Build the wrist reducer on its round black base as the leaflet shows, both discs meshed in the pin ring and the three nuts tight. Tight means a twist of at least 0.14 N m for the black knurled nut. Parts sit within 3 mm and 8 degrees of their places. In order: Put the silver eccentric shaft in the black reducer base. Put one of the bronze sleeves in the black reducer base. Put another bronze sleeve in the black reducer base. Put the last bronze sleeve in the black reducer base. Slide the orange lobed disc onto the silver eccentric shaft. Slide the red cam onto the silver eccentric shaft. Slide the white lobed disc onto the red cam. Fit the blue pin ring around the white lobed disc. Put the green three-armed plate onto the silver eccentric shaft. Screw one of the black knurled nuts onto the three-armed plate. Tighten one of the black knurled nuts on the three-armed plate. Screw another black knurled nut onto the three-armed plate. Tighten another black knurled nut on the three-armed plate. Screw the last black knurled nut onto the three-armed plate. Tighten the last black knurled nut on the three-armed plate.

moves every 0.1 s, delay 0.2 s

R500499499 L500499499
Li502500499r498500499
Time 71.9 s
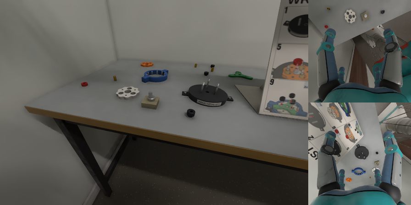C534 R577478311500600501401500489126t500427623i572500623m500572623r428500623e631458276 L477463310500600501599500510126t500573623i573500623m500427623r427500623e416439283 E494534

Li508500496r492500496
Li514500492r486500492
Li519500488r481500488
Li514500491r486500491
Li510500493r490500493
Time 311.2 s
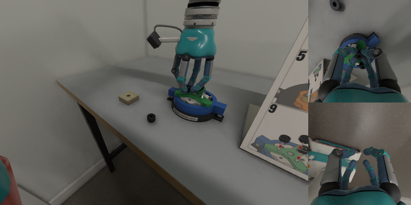C534 R554642124500600500412500452030t500478623i521500623m500522623r479500623e589525131 L522533315501600500426501568014t500514623i516500623m500486623r487500623e453468337 E534534

L499498500500558500500t500490495i486500494m500514493r513500493
L499498500500559500500t500489494i485500493m500517491r514500492e500496500
L499499500500560500500
L499498500501559500500t500488493i483500491m500519489r516500490
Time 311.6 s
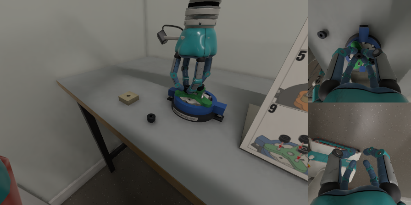C534 R554642124500600500412500452030t500478623i521500623m500522623r479500623e589525131 L523533315501600500501500600014t500513623i516500623m500486623r487500623e453469337 E534534

L499498501501558499500r517500490
L499499501500559500500
L499498501500559500500
L499498501500558500500e499496500
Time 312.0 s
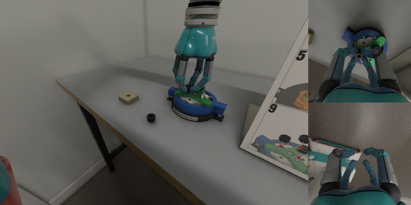C534 R554642124500600500412500452030t500478623i521500623m500522623r479500623e589525131 L523533315501600500579499561014t500513623i515500623m500486623r487500623e454468337 E534534

L500498501500559500500
L500498502500559499500
L500498502500559499500
L500498502501558499500
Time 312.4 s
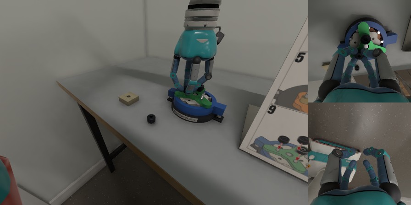C534 R554642124500600500412500452030t500478623i521500623m500522623r479500623e589525132 L522533314500600500597500477014t500513623i515500623m500486623r487500623e454468337 E534534

L501498501501559500500
L501498501500559500500
L501498501500559500500e500496500
L501498501500559499500
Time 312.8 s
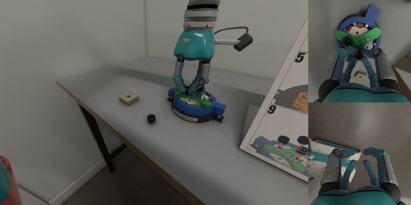C534 R554642124500600500412500452030t500478623i521500623m500522623r479500623e589525132 L522533314501600500542500409014t500513623i515500623m500486623r487500623e454468337 E534534

L502498501500559499500
L502498501500559500500
L501498500500559500500
L501498500500559499500
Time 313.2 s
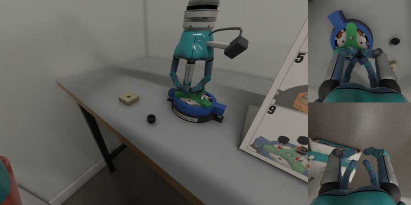C534 R554642124500600500412500452030t500478623i521500623m500522623r479500623e589525132 L522533315501600500456500410013t500513623i515500623m500486623r487500623e454467337 E534534

L501498500500559499500m499518490
L501498499500559500500
L501498499500545500500e501497500
L500498499500522500500
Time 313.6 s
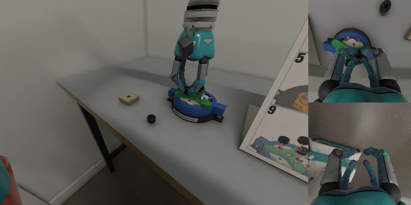C534 R554642124500600500412500452030t500478623i521500623m500522623r479500623e589525132 L522533315501600500402501479014t500514623i515500623m500487623r487500623e453468337 E534534

hold
hold
Lm499518490
L500498499500497500500t500493497i491500496m499509496r509500496
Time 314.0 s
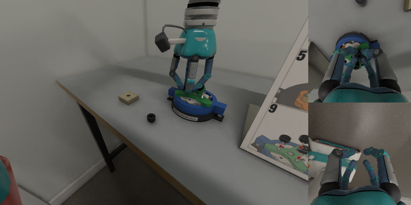C534 R554641124500600500412500452030t500478623i521500623m500522623r479500623e589525131 L522533315501600500402501520014t500514623i515500623m500487623r487500623e454466337 E534534

L500498500500492500500t500501500i499500500m500501500r501500500
L500498500500478500500t500502500i501500500m500499500r499500500
L500497499500459500500t500502500i502500500m500497500r497500500
L500497499500447500500t500503499i503500499m500496499r497500499
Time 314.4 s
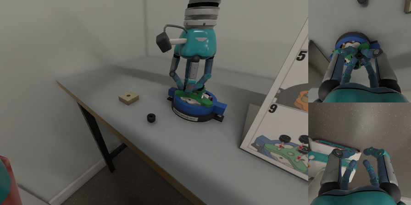C534 R554642124500600500412500452030t500478623i521500623m500522623r479500623e589525131 L522533315501600500401501515015t500514623i516500623m500486623r486500623e454466337 E534534

L500497500500443500500t500503499i504500499r496500499
L500498500500442500500i502500500m500497500
L499498500500441500500
L499499500500442500500m500498500r498500500e499496500
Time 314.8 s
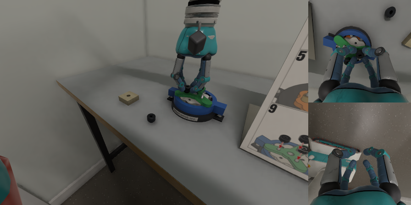C534 R554642124500600500412500452030t500478623i521500623m500522623r479500623e589525131 L523532315501600500416501445022t500518623i519500623m500482623r483500623e454466337 E534534

L500499500500442500500t500501501r498500501
L500499500500442500500m500499500
L499499499500442500500i501500500
L500498500500442500500
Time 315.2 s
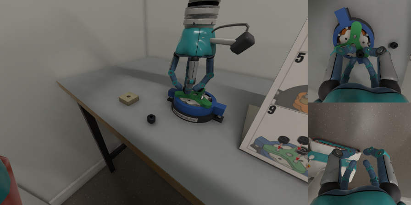C534 R554642124500600500412500452030t500478623i521500623m500522623r479500623e589525132 L523532315501600500490500400026t500520623i520500623m500480623r481500622e454466337 E534534

L500499500500442500500
L500499499500442500500
L500499499500442500500
L499499500500443500500
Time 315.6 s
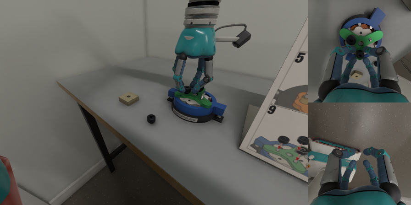C534 R554642124500600500412500452030t500478623i521500623m500522623r479500623e589525132 L523532315501600500570499429027t500520623i520500623m500480623r480500623e453467337 E534534

L499499500500443500500e500498500
L500499500500442500500
L500498500500441500500
L500498499500442500500
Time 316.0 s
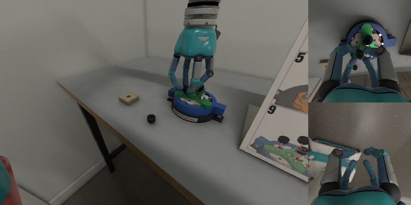C534 R554642124500600500412500452030t500478623i521500623m500522623r479500623e589525132 L522532315501600500600499508027t500520623i521500623m500480623r480500623e453467337 E534534

L500499499500442500500
L500500500500442500500
L500500500500442500500
L499500500500442500500e500498500
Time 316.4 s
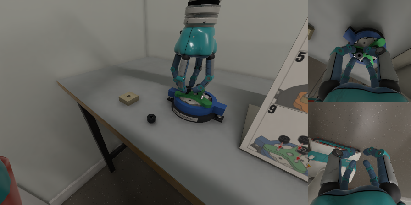C534 R554642124500600500412500452030t500478623i521500623m500522623r479500623e589525132 L523532315501600500556499583027t500520623i521500623m500480623r480500623e454467337 E534534

L499500499500442500500
L500500499500442500500
L500500500499443500500
L500500500499456500500
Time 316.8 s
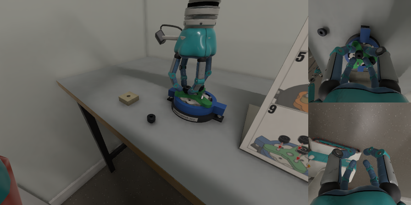C534 R554642124500600500412500452030t500478623i521500623m500522623r479500623e589525132 L522533315501600501472500596027t500520623i521500623m500480623r480500623e454467337 E534534

L500499500500479500500
L500499500
hold
L500499500500500500500
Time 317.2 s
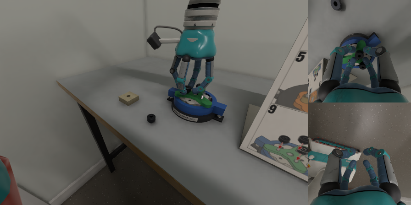C534 R554642124500600500412500452030t500478623i521500623m500522623r479500623e589525132 L522533315501600500421501561027t500520623i521500623m500480623r480500623e453468337 E534534

Lt500494500i495500500m500504500r505500500
hold
Lt500494500i495500500m500505500r505500500
Lt500494500i495500500m500505500r505500500
Lt500499499i500500499m500505500r505500500
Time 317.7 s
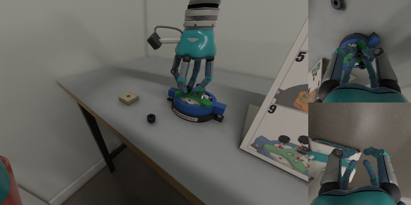C534 R554642124500600500412500452030t500478623i521500623m500522623r479500623e589525132 L523533315501600500421501561019t500516624i518500623m500483623r483500623e454468337 E534534

Li500500499m500501500r506500500
Lt500494498i494500498m500504498r504500498
L499499499t500489496i487500495m500510495r509500495
L499499499t500487495i483500493m500514493r512500493
Li485500493r513500493
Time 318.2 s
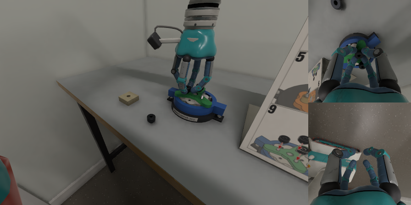C534 R554642124500600500412500452030t500478623i521500623m500522623r479500623e589525131 L523533315501600500421501561016t500515624i517500623m500485624r487500624e453468337 E534534

L500499499500513500500m500514493
L500499499500537500500t500489494r513500493
L500499499500553500500
L500499499500559500500
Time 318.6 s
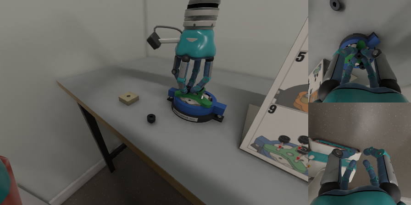C534 R554642124500600500412500452030t500478623i521500623m500522623r479500623e589525131 L522533315501600500426501567014t500513624i515500623m500486623r487500623e453468337 E534534

L500499500500559500500t500488494i484500492m500515492r515500492
L499499500500559500500i483500491m500516491r515500491e500496500
L499499500500559500500t500486493i482500490m500518490r517500490
L499499500500559500500t500486492i481500490m500519489r518500489
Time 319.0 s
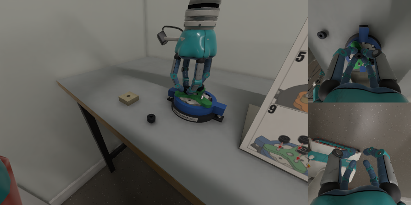C534 R554642124500600500412500452030t500478623i521500623m500522623r479500623e589525132 L523533315501600500502500600014t500513624i515500623m500485623r487500623e454468337 E534534

L499499500500559500500
L499499501501558499500
L499499501500559499500
L499499501500559500500
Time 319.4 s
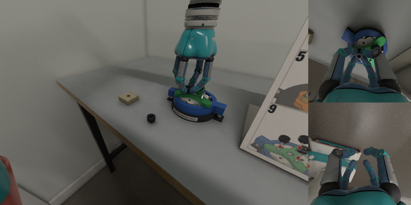C534 R554642124500600500412500452030t500478623i521500623m500522623r479500623e589525131 L523533314501600500579500561013t500513624i515500623m500486623r488500623e454467337 E534534

L500499502501559500500e500496500
L500499502501559500500
L500498502500559500500
L500499502500559500500
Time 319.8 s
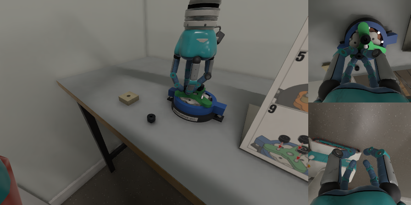C534 R554642124500600500412500452030t500478623i521500623m500522623r479500623e589525132 L522533314501600500597499476013t500513624i515500623m500486623r487500623e454467337 E534534

L501499502500559499500
L501498502500559499500
L501498501500558499500
L501499501500559500500e500495500
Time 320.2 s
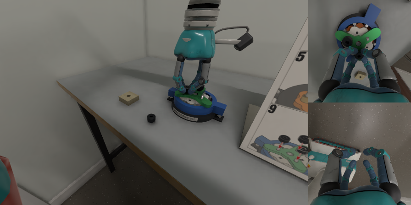C534 R554642124500600500412500452030t500478623i521500623m500522623r479500623e589525132 L522533314501600500542500409013t500513624i515500623m500486623r487500623e454467337 E534534

L502499501501558500500
L502498501501559499500
L502498500500559499500
L502499500500559500500
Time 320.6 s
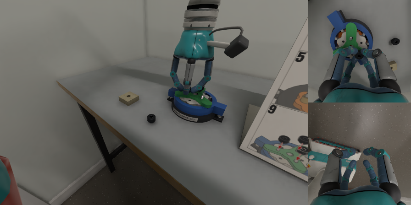C534 R554642124500600500412500452030t500478623i521500623m500522623r479500623e589525132 L522533315500600500456500410013t500513624i515500623m500486623r487500623e454466337 E534534

L501499500500559500500
L501498500500559500500
L501498500500546500500
L501498499500522499500
